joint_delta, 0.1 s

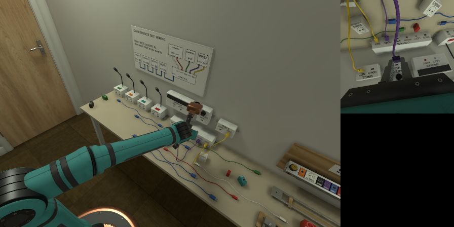R joints 6 -8 112 34 38 -47, 715 9 197, 68 27 -68, -36 93 1, 19. Base. Camera 180 -367 880, 53 54 -65, 74 -67 5

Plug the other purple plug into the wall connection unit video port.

R535551453479477534490 B500500500
